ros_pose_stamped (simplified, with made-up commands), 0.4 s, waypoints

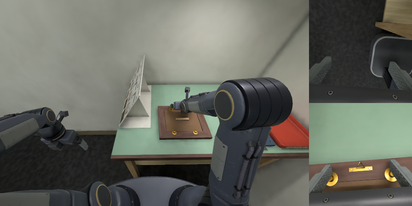R 563 -170 901, 65 1 -76, 1 -100 0, 110. L 276 385 928, 0 0 -100, 0 -100 0, 110. Base. Head 0 46. Camera 53 1 1459, 70 0 -72, 0 -100 0
right_pose: {position: {x: 0.5631, y: -0.1704, z: 0.9010}, orientation: {x: -0.937, y: -0.007, z: -0.349, w: 0.002}}
right_gripper: {position: 0.1099}
left_pose: {position: {x: 0.2765, y: 0.3854, z: 0.9280}, orientation: {x: 1.000, y: 0.000, z: -0.001, w: 0.001}}
left_gripper: {position: 0.1100}
base: {forward: 0.0000, left: 0.0000, turn_left: 0.000}
head: {pan: -0.001, tilt: 0.801}

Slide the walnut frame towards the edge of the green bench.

right_pose: {position: {x: 0.5174, y: -0.1707, z: 0.8985}, orientation: {x: -0.940, y: -0.002, z: -0.342, w: 0.000}}
right_gripper: {position: 0.1100}
left_pose: {position: {x: 0.2768, y: 0.3861, z: 0.9274}, orientation: {x: 1.000, y: 0.000, z: 0.000, w: 0.000}}
base: {forward: 0.0002, left: 0.0008, turn_left: 0.000}
head: {pan: 0.002, tilt: 0.800}
